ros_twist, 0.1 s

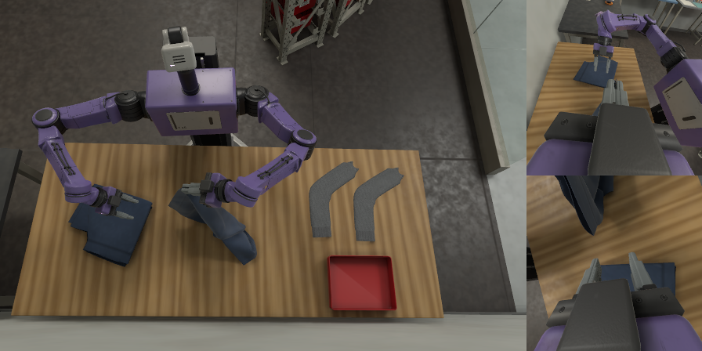R 462 -246 1002, 13 57 -81, 97 -23 0, 52. L 471 4 1246, -22 -87 -45, -97 25 0, 3. Base. Camera 792 180 2274, -32 6 -94, 7 100 4

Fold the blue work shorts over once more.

right_twist: {linear: {x: 0.012, y: -0.033, z: 0.002}, angular: {x: -0.21, y: 0.05, z: 0.13}}
right_gripper: {position: 0.052}
left_twist: {linear: {x: -0.003, y: -0.024, z: -0.120}, angular: {x: 0.07, y: -0.02, z: 0.04}}
left_gripper: {position: 0.000}
cmd_vel: {linear: {x: 0.000, y: 0.000}, angular: {z: 0.00}}
